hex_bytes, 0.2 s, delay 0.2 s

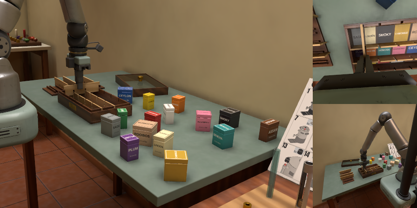R -288 338 1247, 0 100 0, 61 0 -79, 4. Base. Camera 411, 1 31 95, 100 -4 0

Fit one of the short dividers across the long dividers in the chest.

7FE7FF836800800800FFF800800800
